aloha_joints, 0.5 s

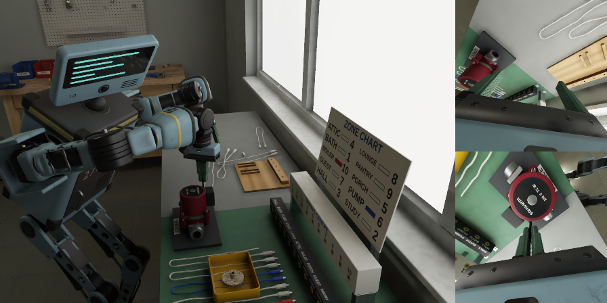R joints 137 9 -96 82 -74 90 162, 516 9 165, 0 0 -100, -100 -1 0, 4. L joints 128 54 -74 129 91 -91 51, 446 191 199, 32 -15 -94, 42 91 0, 110. Torso joints 347. Base. Camera 997 -986 737, -33 85 -40, 94 35 -4
[2.235, 0.949, -1.291, 2.260, 1.588, -1.588, 0.883, 1.00, 2.398, 0.154, -1.668, 1.429, -1.287, 1.565, 2.819, 0.04, 0.347, 0.000, 0.000, 0.000]

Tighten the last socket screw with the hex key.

[2.235, 0.949, -1.291, 2.260, 1.589, -1.588, 0.883, 1.00, 2.400, 0.157, -1.650, 1.427, -1.287, 1.582, 2.709, 0.00, 0.347, 0.000, 0.000, 0.000]
